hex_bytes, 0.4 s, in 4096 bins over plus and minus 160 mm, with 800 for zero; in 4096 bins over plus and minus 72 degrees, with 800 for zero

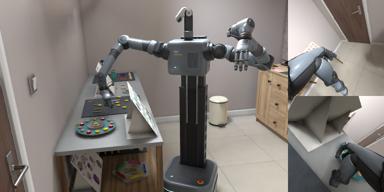R -297 659 1837, -1 100 0, 37 1 -93, 25, tips 17 18 107, 27 75 109, 6 44 75, -13 40 67. L 482 284 1338, 0 100 0, 39 0 92, 96, tips 17 13 122, 29 -106 123, 6 -107 125, -18 -107 121. Base. Camera 736, -2 30 95, 100 5 0

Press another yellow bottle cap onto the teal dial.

9D050C8588058017E9BC0800800800800800800800800800800800800800800800800800800000800800800800800800800800800800800800800800801
